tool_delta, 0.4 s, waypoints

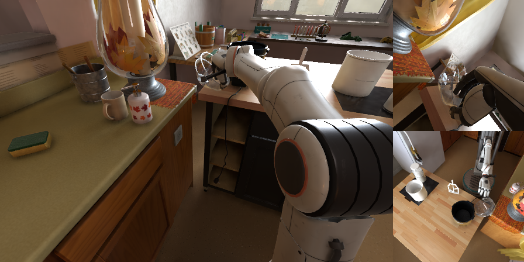R 111 322 787, 12 85 52, -22 -48 85, 35, tips 21 38 176, 34 95 178, 9 95 178, -14 58 94, -31 55 85. Base. Head 0 38. Camera 1314, 0 62 79, 100 0 0

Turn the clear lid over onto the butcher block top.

R513500538499500499499t500500500i500499500r500500500l500500500 B500500500
